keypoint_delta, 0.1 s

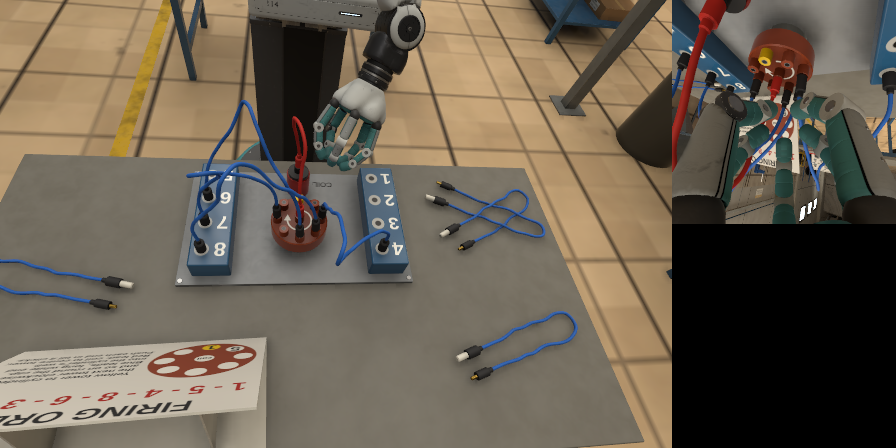R 60 533 495, -36 76 -54, 40 -39 -83, 32, tips 0 -24 147, 23 -7 146, 14 19 147, -14 19 146, -22 -7 147. Base. Camera 1537, 10 84 54, 99 -12 0

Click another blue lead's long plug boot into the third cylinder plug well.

R519492508494504514504509506t500500500i500499500m500500500r500500500l500500501 B500500500
